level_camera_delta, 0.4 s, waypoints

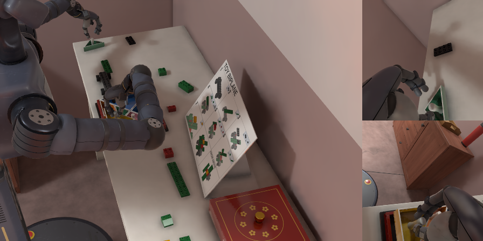R -229 1202 1380, 0 100 0, -93 0 38, 7, tips 15 35 124, 24 56 125, 7 57 125, -10 42 56, -22 42 51. L -395 1228 1970, 0 100 0, -66 0 -75, 35, tips 15 -22 124, 24 -72 125, 6 -72 125, -10 -40 66, -21 -39 59. Camera 1304, 1 67 75, 100 -1 0

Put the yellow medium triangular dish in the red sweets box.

R497509500500497500493t500513496i499496499m499492497r500501500l501499501 L500499499500500500499t500500500i500501500m500500500l500500500
